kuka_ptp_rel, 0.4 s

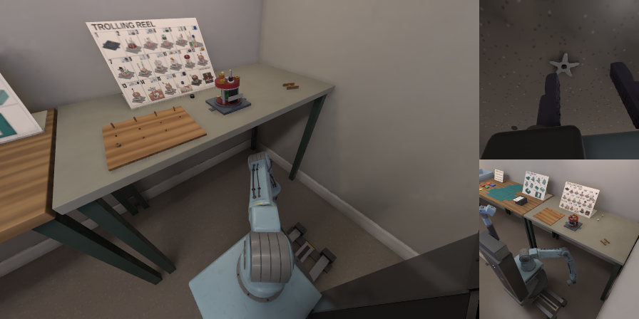R joints 39 94 -22 79 68 26 0, 354 -401 81, 0 0 -100, -89 45 0, 50. Torso joints 121. Base. Camera 5 135 1112, 57 -44 -70, -61 -79 0

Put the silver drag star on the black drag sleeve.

PTP_REL {A1 -3.91, A2 3.19, A3 -0.99, A4 -3.89, A5 -0.94, A6 1.02, A7 5.85}
